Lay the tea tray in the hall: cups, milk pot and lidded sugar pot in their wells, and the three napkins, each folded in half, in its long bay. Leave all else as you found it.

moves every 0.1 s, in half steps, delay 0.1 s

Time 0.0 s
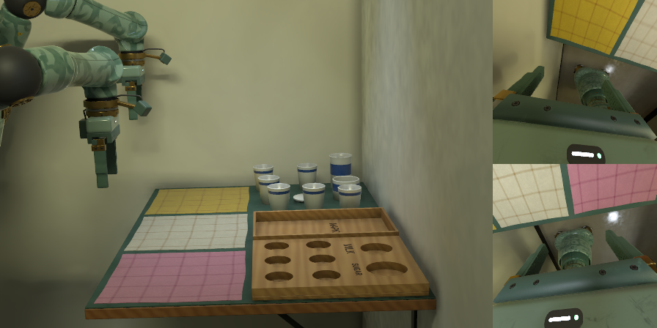C512 R426583585499600500504500400110e407523516 L426566693500600499504499400110e377490644

hold
L498498501 B501499499
B503497498
R499500498 B506494497
L501500497 B508492495
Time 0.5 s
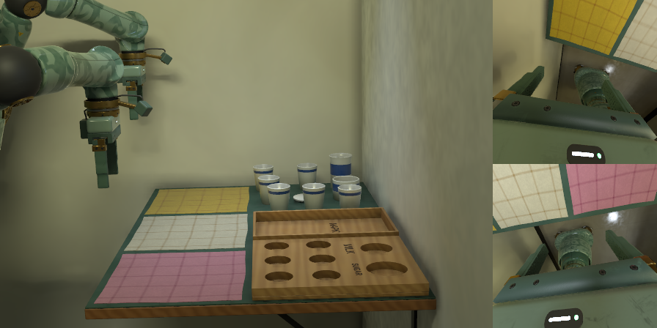C512 R428583583499600500503500400110e408523514 L427566691500600499504499400110e378490642

B511489493
B514486491
R500498500 B516483489
B518482488
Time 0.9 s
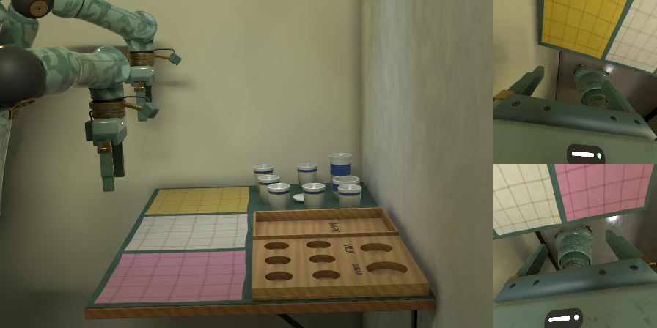C512 R433583574499600500500500400110e411523506 L436566683499600499501499400110e385490635

B519480488
B520479487
B522478486
B523477485
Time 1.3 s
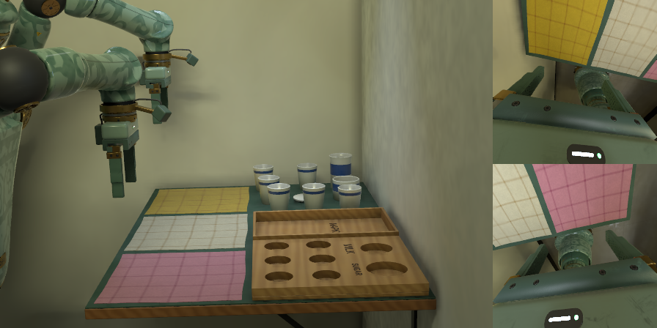C512 R439583563499600500497500400110e415523497 L446566671499600499497499400110e392490626

B523477485
B522477485
B522477486
B521478486
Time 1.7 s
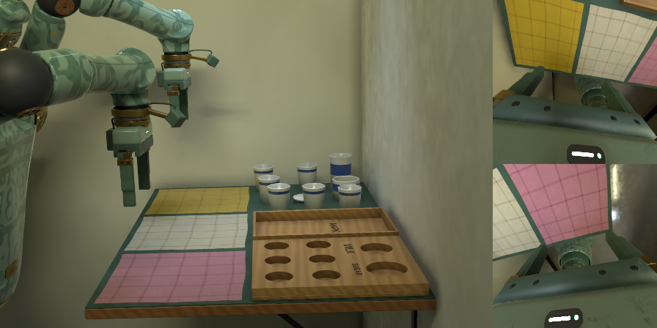C512 R448583545499600500492500400110e421523479 L460566653499600500492499400110e406490609

B520480487
B518481488
B517483489
B515485490
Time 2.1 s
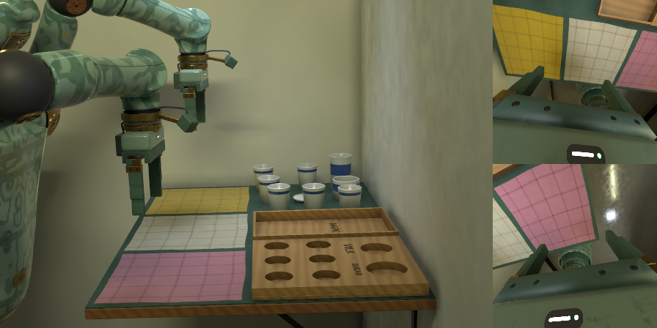C512 R454583532499600500488500401110e424523467 L470566639499600500489500401110e414490598

B512487492
B510490494
B507493496
B504496497
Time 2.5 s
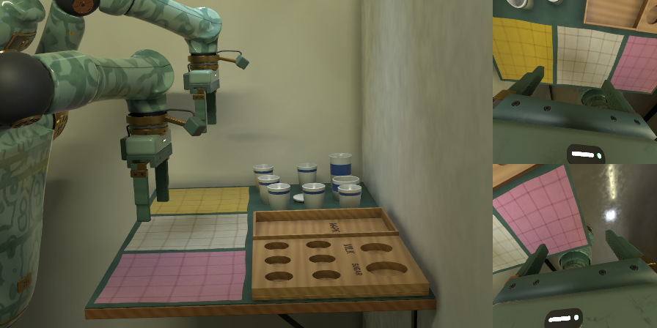C512 R458583524499600500486500401110e426523460 L476566631499600500487500401110e419490591

hold
hold
hold
hold
